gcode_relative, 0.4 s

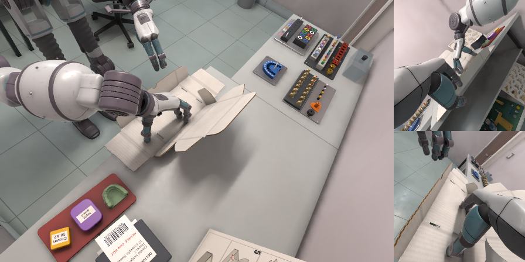R 710 -159 871, 21 -2 -98, 19 98 2, 119, tips 22 -13 151, 30 124 155, 6 130 155. L 527 4 905, 50 -5 -86, -74 49 -46, 30, tips 22 -33 153, 30 -83 154, 6 -83 154. Base. Camera 926 -480 1498, -18 50 -85, 80 58 18

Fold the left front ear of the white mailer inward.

T1 G91 G1 X0.0 Y0.0 Z0.0 A0.0 B0.0 C0.0 S104.3
T2 G91 G1 X-0.4 Y39.3 Z-3.1 A-18.2 B15.4 C6.5 S29.8
